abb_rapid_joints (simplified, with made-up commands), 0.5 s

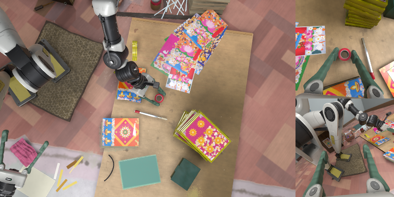R joints 95 32 -110 77 -35 56 -155, 345 -81 305, -61 78 -14, 77 53 -36, 124. L joints 38 26 -42 65 27 -23 -124, 494 422 43, 59 24 -77, 38 -93 0, 43. Torso joints 20. Camera 583 293 1138, -11 8 -99, 60 80 0
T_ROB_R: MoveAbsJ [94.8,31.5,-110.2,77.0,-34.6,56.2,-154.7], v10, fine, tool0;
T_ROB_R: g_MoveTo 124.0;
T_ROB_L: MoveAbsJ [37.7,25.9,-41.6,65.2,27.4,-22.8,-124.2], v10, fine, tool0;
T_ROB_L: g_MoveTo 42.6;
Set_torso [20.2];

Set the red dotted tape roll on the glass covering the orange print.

T_ROB_L: MoveAbsJ [34.4,29.2,-43.5,81.3,32.0,-32.0,-131.2], v150, fine, tool0;
T_ROB_L: g_MoveTo 36.8;
